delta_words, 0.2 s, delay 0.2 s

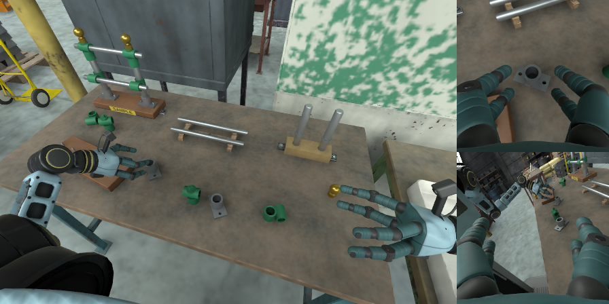R 220 364 167, -95 15 28, 31 44 84, 112, tips 19 -66 131, 19 66 131, -19 66 131, -19 -66 131. L -287 523 424, 49 67 55, 74 0 -67, 55, tips 19 36 131, 19 -36 131, -19 -36 131, -19 36 131. Base. Camera 609, 0 75 66, 100 0 0

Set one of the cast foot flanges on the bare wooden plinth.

R right 0 tipaway 0 L right 24 down 32 away 29 tipaway 0 open 1t500501500i500499499m500500499r500500499
